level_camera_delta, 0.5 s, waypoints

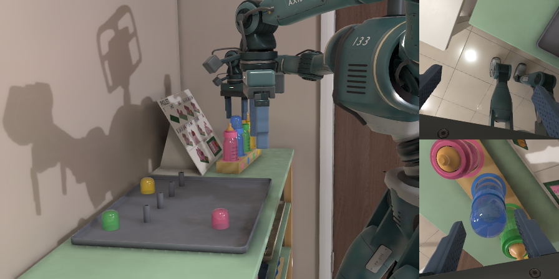R 90 281 1939, 0 100 0, -75 0 66, 60. L 84 176 955, 0 100 0, -1 0 100, 110. Base. Camera 468, -1 19 98, 100 3 0

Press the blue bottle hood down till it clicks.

R500477500 L500500500 B500500500
